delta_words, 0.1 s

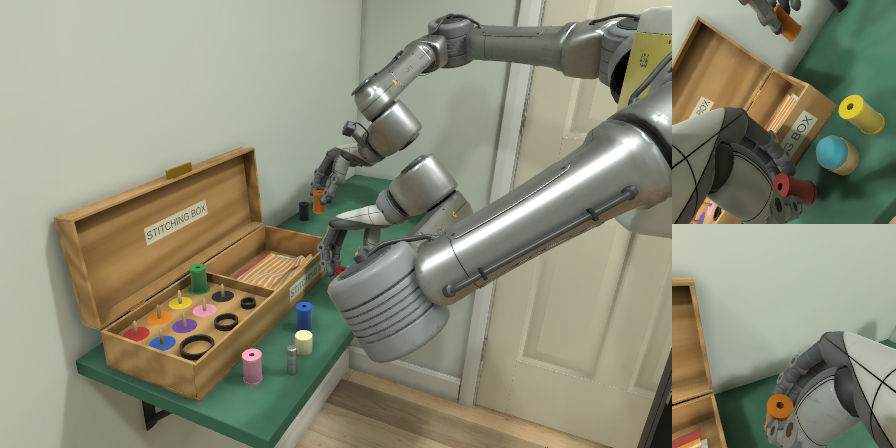R -23 361 1013, -46 88 -10, -34 -7 94, 22, tips 15 32 134, 25 70 136, 7 70 135, -11 65 132. L 26 440 813, -24 95 -20, 82 9 -57, 21, tips 16 -32 134, 25 -69 135, 6 -70 136, -11 -64 132. Base. Camera 498, 1 39 92, 100 -3 0

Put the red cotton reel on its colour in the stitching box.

R right 0 close 15t498507499i499496499m500499500r500500500 L left 5 up 29 near 4 tipaway 0 close 15t499493499i500501500m500506498r500500500 B500500500
